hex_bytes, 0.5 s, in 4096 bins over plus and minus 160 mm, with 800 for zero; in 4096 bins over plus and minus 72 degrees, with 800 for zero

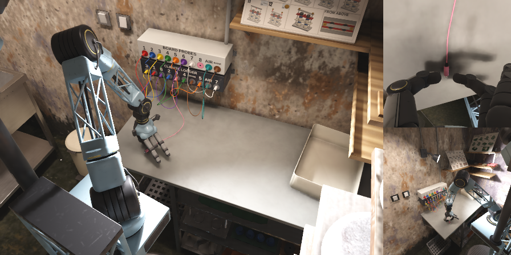R -244 1201 1039, 1 100 -3, 70 -3 -71, 24, tips 0 -25 158, 30 124 157, 0 22 160, -30 125 157. Base. Camera 1239, -1 72 70, 100 2 0

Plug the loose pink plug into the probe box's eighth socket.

8147F69897FE8067FFD82800800800800800800800800800800800800800800800
